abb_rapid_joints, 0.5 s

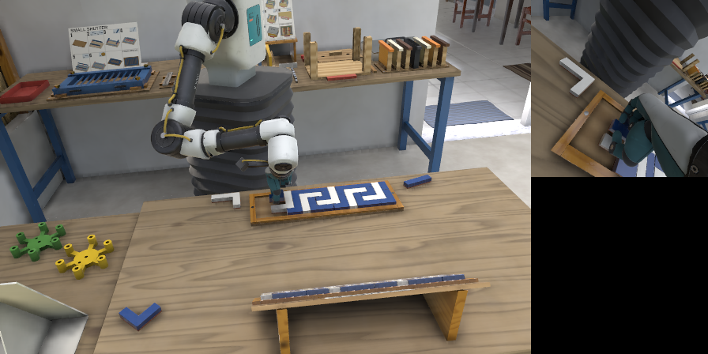R joints -9 38 115 75 -109 -97, 244 -294 856, -1 -2 -100, -54 84 -1, 8, tips 18 30 107, 18 62 108, 6 45 63, -10 42 56, -22 41 51. Torso joints 423. Base. Camera 700 -1177 1536, -41 75 -52, 90 43 -8
MoveAbsJ [-9.1,38.1,115.3,74.6,-109.5,-96.8], vmax, fine, tool0;
g_MoveTo 8.0;
Set_thumb [18.4,30.2,107.1];
Set_index [17.7,61.9,108.3];
Set_middle [6.4,44.5,62.7];
Set_ring [-10.2,42.2,56.3];
Set_little [-21.7,41.4,51.1];
Set_torso [423.3];
Set_base [0.0,0.0,0.0];

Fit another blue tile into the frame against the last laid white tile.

MoveAbsJ [-9.1,36.2,113.7,72.3,-109.8,-98.6], vmax, fine, tool0;
g_MoveTo 0.0;
Set_thumb [17.5,42.1,101.1];
Set_index [19.9,49.9,101.5];
Set_middle [6.4,45.3,62.8];
Set_ring [-10.4,42.2,56.3];
Set_little [-21.0,40.6,51.8];
Set_base [0.1,0.0,0.0];
